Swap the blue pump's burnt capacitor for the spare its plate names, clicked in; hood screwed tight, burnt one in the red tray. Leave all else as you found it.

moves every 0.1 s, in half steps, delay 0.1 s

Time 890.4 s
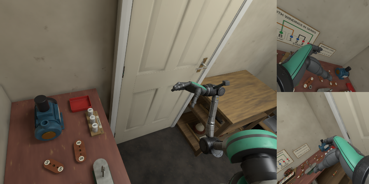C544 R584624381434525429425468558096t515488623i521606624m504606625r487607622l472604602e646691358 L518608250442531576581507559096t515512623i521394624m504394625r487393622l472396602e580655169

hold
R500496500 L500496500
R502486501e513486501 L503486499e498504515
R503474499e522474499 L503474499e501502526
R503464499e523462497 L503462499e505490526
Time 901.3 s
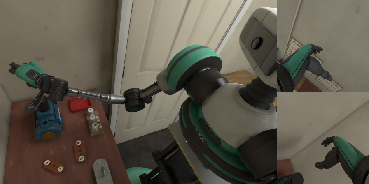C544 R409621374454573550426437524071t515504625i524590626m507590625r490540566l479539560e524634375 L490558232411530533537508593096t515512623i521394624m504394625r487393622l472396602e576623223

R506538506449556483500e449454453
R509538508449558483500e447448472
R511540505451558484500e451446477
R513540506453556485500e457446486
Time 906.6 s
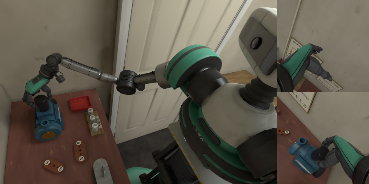C544 R416654374500600500417500444059t514509625i524583625m506583626r490543558l479540552e514621390 L490558232411530533537508593096t515512623i521394624m504394625r487393622l472396602e576623223

R501498498500614500500t500501500m501500500r500499504l500500502
R498498499500614500500t500502500r500500503l500500503
R497500501500612500500r500500502l500501503
R497498501501612498500r500500502l500500503
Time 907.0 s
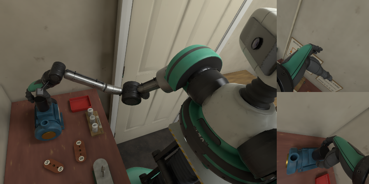C544 R416654373500600499403500523061t515509625i524584625m506584626r490542563l478539557e521630382 L490558232411530533537508593096t515512623i521394624m504394625r487393622l472396602e576623223

R497498501501614498500
R498496499503614499500r500499501
R500496500504608498500r500499501l501500501
R500496500502592497500
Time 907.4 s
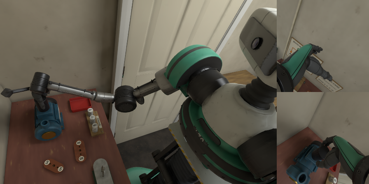C544 R416654373499600499450501587061t515509625i524584625m507584626r490541565l478540559e513625367 L490558232411530533537508593096t515512623i521394624m504394625r487393622l472396602e576623223

R499498502501578498500l501500501
R500498500501566498500t500503500i500496500m500496500r500500501
R502496501501542498500t500509500i500491500m500490500
R502496501500510500500t500511500i500488500m500488500
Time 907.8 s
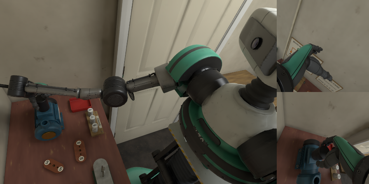C544 R416654373500600499502501600057t515510625i524582625m507582626r490540566l479539560e502607358 L490558232411530533537508593096t515512623i521394624m504394625r487393622l472396602e576623223

R502500501500472500500t500510500i500495500m500494500
R501500498500444500500t500501500i500499500m500498499
R502500497502430501500t502522495i499490498m499489496r500500498l500500498
R501500498500414500500t504540486i498479495m499479492r500500497
